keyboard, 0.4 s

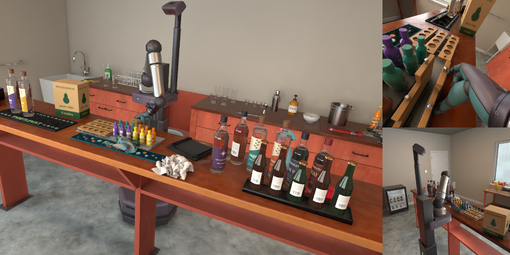R -294 661 1618, -13 94 -31, -92 0 39, 69, tips 14 -10 124, 15 104 124, 6 44 74, -10 40 66, -21 39 60. Base. Camera 674, 3 35 93, 100 -9 0

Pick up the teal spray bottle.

> a4 s9 x3 thumb 0 1 1 index 1 -3 1
